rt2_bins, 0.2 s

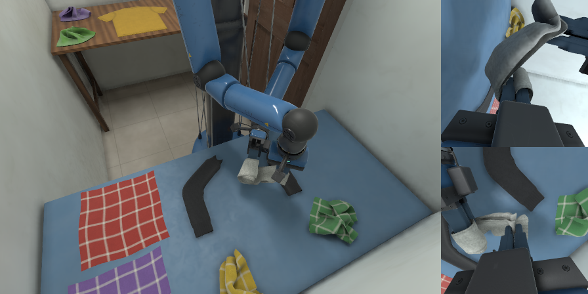R 483 -67 882, -4 10 -99, 65 76 5, 6. L 419 -136 846, 76 -64 -15, 11 -11 99, 6. Base. Camera 718 -380 1444, -55 25 -79, 39 92 2

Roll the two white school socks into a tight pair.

0 129 129 146 138 124 130 237 133 135 134 142 112 127 254 128 128 128
